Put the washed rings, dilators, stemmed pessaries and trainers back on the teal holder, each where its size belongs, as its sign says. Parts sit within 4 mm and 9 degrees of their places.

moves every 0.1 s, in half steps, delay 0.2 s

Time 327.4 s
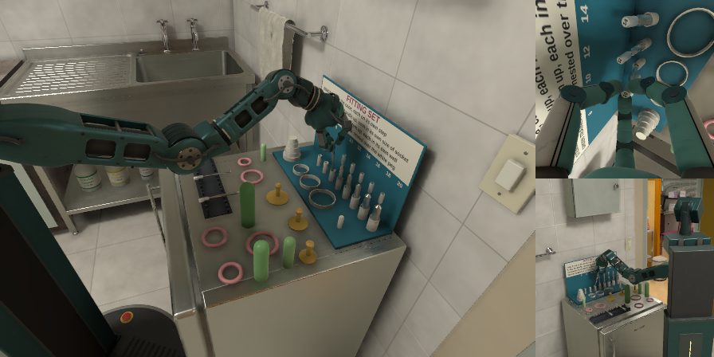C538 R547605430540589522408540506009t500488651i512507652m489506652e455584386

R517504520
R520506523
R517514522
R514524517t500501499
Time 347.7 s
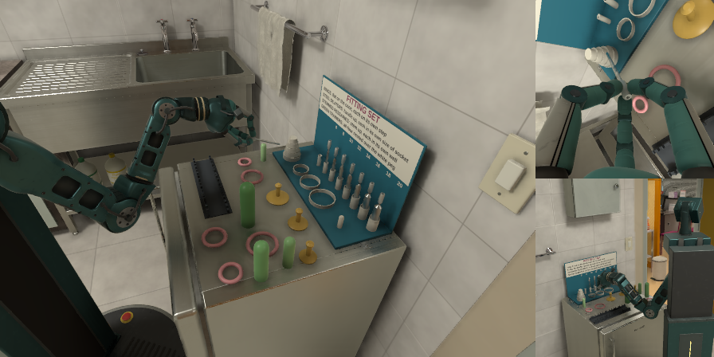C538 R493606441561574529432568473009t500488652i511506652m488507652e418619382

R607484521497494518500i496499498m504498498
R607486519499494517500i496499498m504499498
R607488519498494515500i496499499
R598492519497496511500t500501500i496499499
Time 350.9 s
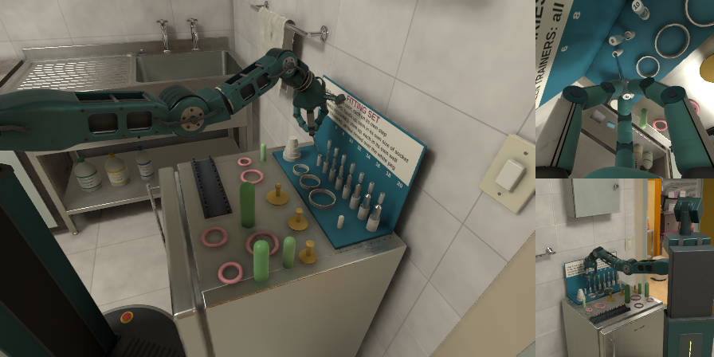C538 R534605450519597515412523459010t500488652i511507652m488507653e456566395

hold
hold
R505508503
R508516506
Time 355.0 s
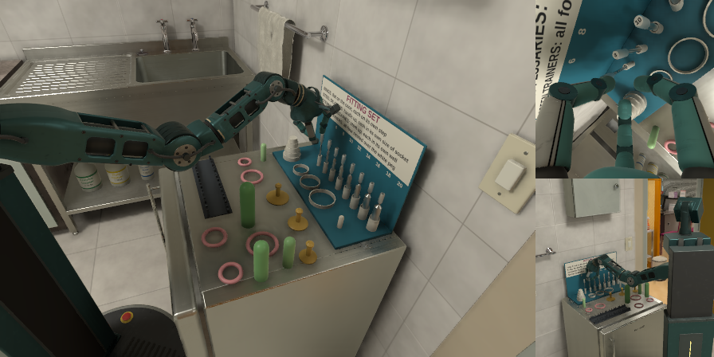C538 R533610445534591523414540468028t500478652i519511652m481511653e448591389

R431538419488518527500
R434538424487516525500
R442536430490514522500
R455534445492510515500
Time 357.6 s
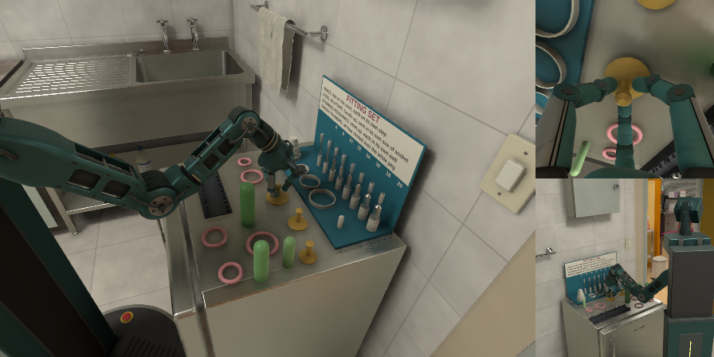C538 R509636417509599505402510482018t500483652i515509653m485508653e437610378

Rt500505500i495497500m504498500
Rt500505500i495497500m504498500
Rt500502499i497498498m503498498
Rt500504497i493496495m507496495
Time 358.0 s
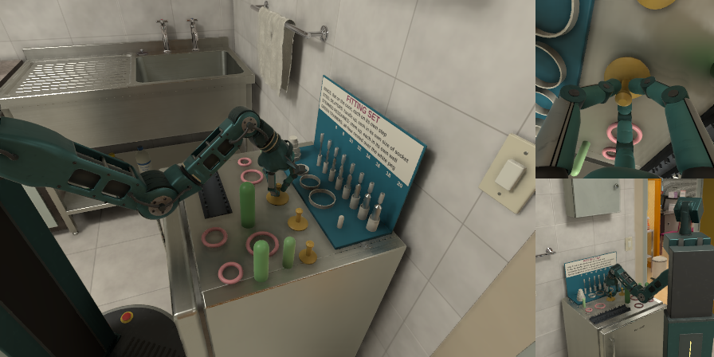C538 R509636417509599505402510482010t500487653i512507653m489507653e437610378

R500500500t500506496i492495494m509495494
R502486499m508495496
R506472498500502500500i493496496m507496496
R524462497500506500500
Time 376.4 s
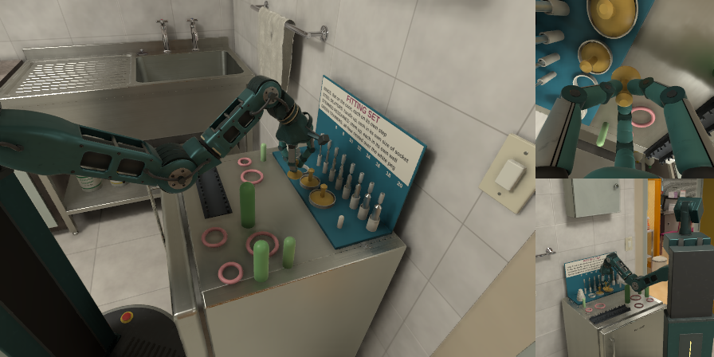C538 R520619428510599506406512468008t500488652i511506652m489506652e449591387

R534528567501488497500
R530530541501492497500
R521526521501494497500
R513520507
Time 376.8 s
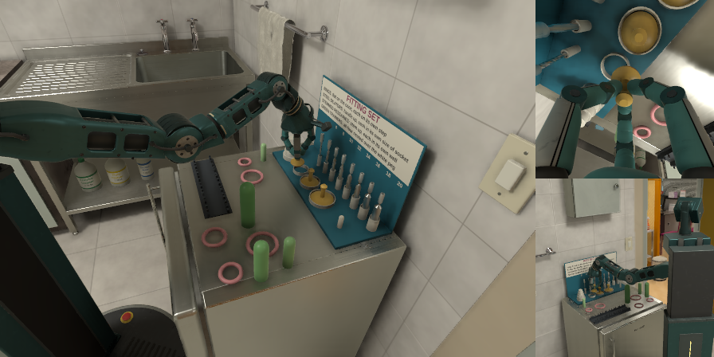C538 R526623445510599507410512458008t500488652i511506652m489506652e453577394

R507510502
hold
hold
hold
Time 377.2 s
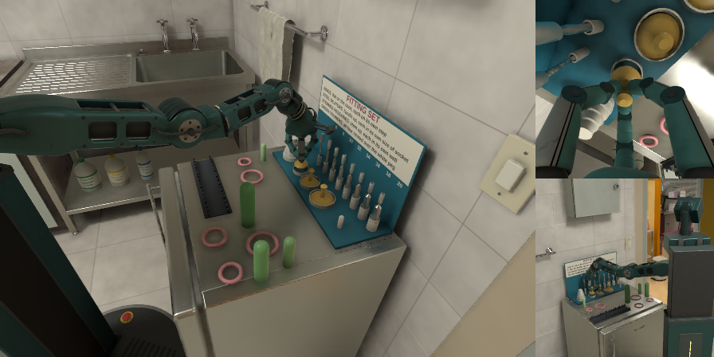C538 R528627447511599508411513457008t500488652i511506652m489506652e454573395

R499512498
R500524500
R498530501501500502500
R500524500
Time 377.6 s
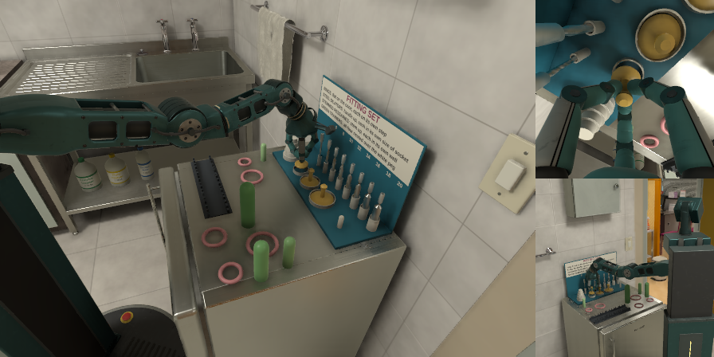C538 R528628447511599508411513457008t500488652i511506652m489506652e454573395

R500516500
hold
hold
hold
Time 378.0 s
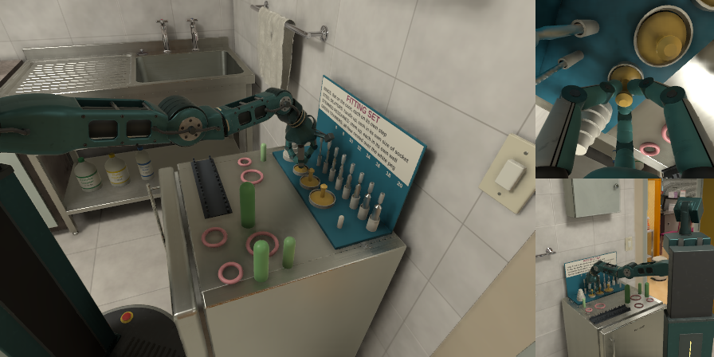C538 R528633447510599508411513457008t500488652i511506652m490506652e454572395

hold
hold
R500502500
hold
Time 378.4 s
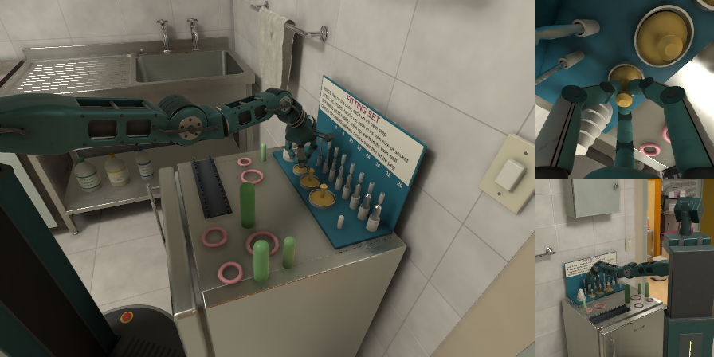C538 R528633447510599508411513457008t500488652i511506652m490506652e454572395

hold
Rt500505498i492496496m508496496
Rt500502500i497499499m503499499
Rt500499500i501500500m499500500
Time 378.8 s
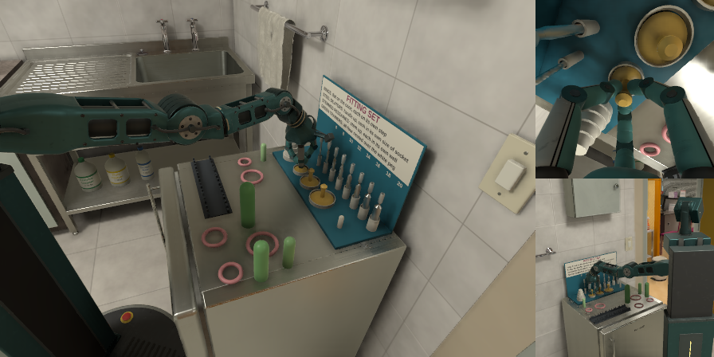C538 R528633447510599508411513457008t500488652i511506652m490506652e454572395

Ri501501500m499501500
Rt500498499i502501500m498501500
R500502500i502501500m498501500
R500502500t500494500i505503500m495503500
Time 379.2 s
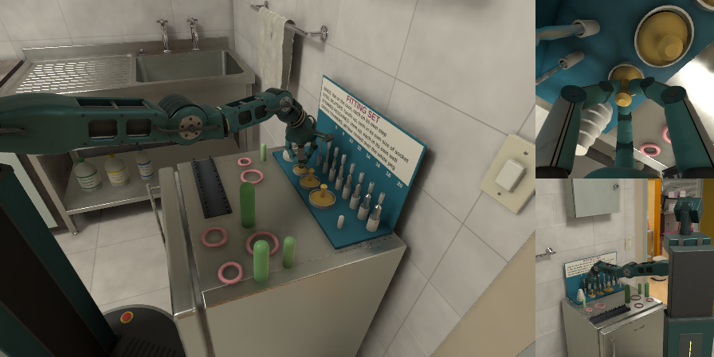C538 R528633447510599508411513457011t500486652i512507652m488507652e454572395

Rt500490500i508504500m492504500
Rt500492500
Rt500496500
R500496500
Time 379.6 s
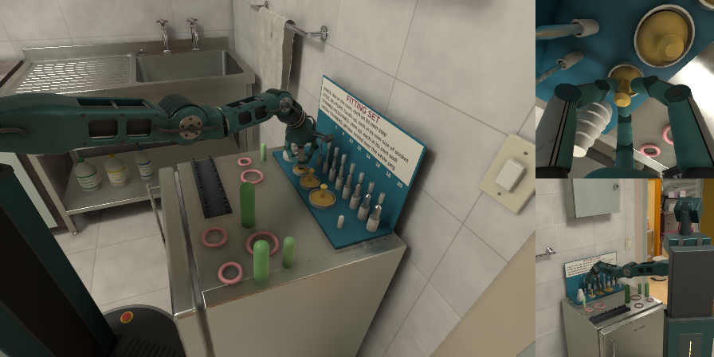C538 R528633447510599508411512457025t500478652i517510652m483510652e454572395

R500482500
R498466501
R489450506
R474444517499498503500
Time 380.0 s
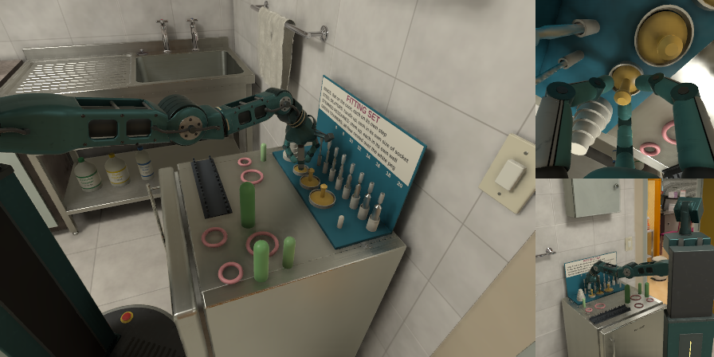C538 R528631448510599508411513457031t500476652i520512652m480512652e454573395

R449450533497498503500
R427464548497498503500
R413482557495496506500
R412492559495496506500
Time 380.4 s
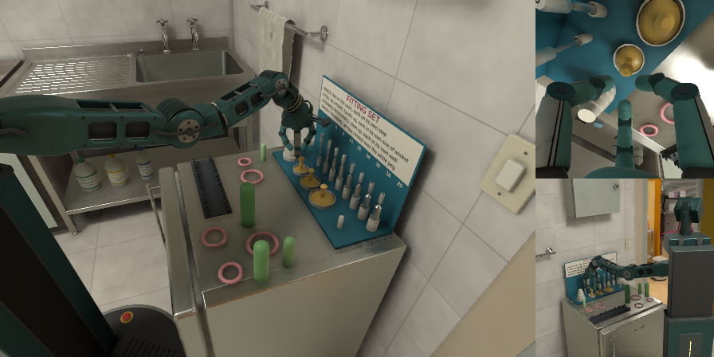C538 R518620454509599507411511456031t500476652i520512653m480512652e449577399

R422504552495498506500
R434514544497498505500
R455520529
R470524518499498503500
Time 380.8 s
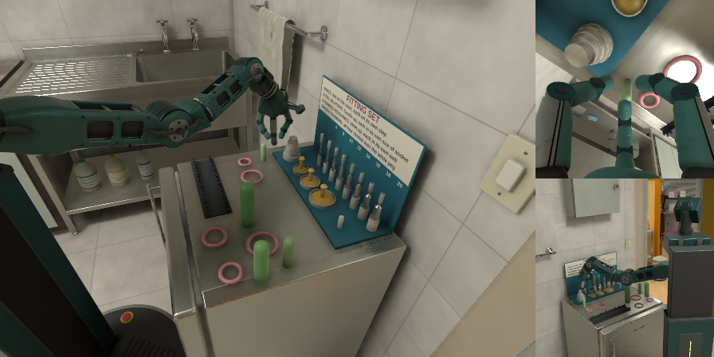C538 R503619464505600505412507454031t500476652i520512653m480512652e441579405

R488516508
R497506503
hold
hold
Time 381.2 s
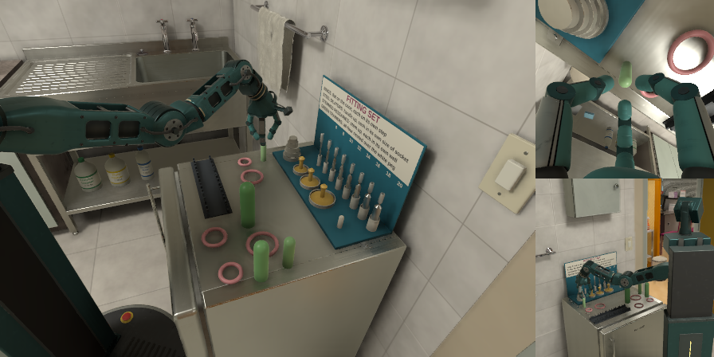C538 R498623467504600504412505453031t500476652i520512653m480512652e439580407

hold
hold
R501498497
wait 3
R500510500
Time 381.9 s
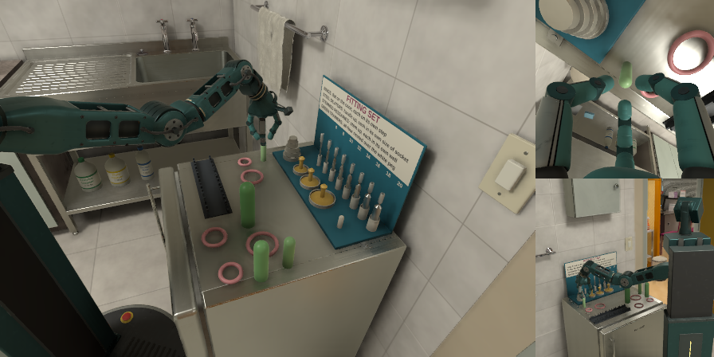C538 R498623467504600504412505453031t500476652i520512653m480512652e439580406

R500522500
R498534501
R500538500
R500536500
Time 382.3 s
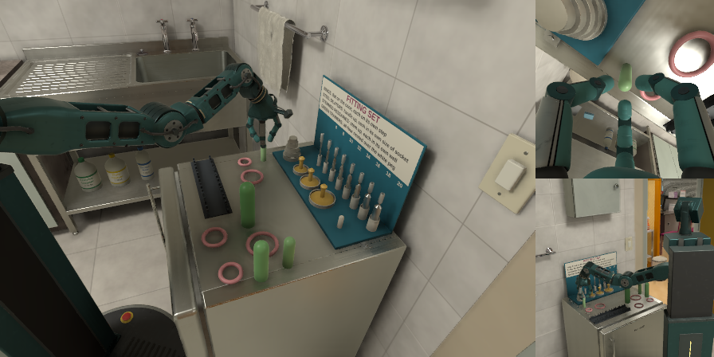C538 R498627467504600504412505453031t500476652i520512653m480512652e439581406

R500528500
R500516500
hold
hold
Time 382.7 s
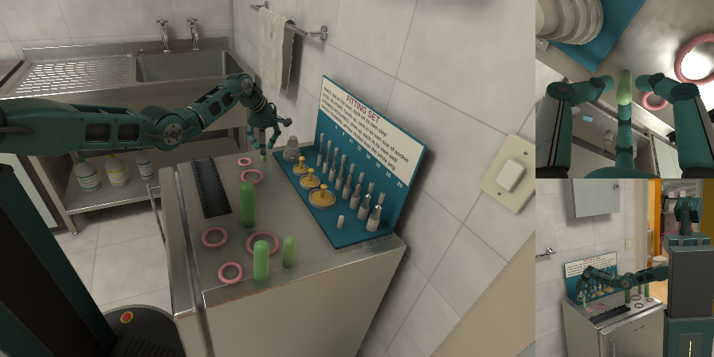C538 R498633467504600504412505453031t500476652i520512653m480512652e438583406

hold
Rt500504500i496497500m504498500
hold
Rt500504500i496497500m504498500
Rt500504500i495497500m504498500
Rt500504500i495497500m504498500
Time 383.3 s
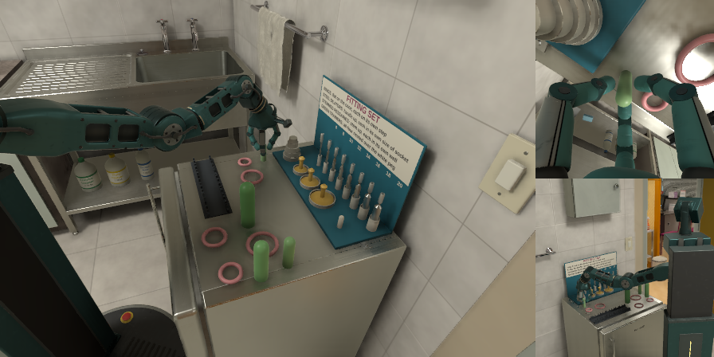C538 R498633467504600504412505453024t500480652i517510653m483510652e438583406

Rt500504500i495497500m504498500
Rt500504500i498499500m504497500
Rt500502499i496498498m504498498
Rt500505497i492495495m508495495
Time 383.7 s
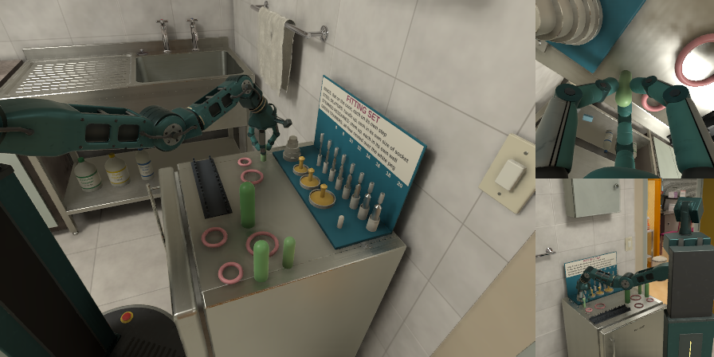C538 R498633467504600504412505453016t500483653i514508653m486508653e438583406

Rt500508496i488493493m511494493
R501492497t500508496
R504476492501502502500
R513464475501506502500
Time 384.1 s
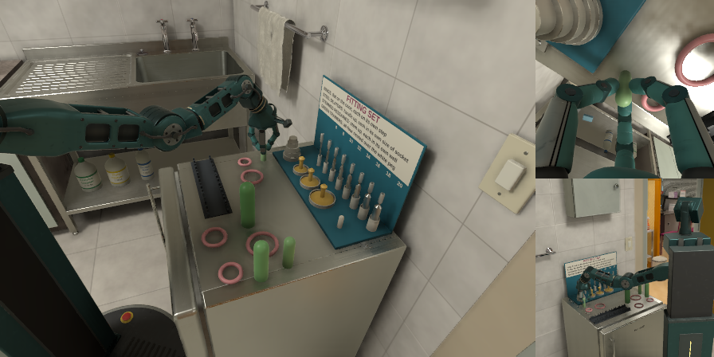C538 R498633467504600504412505453014t500484652i513507652m487508652e438583406

R526460450500510500500
R540464427498514501500
R550466411498518501500
R554472403500518500500
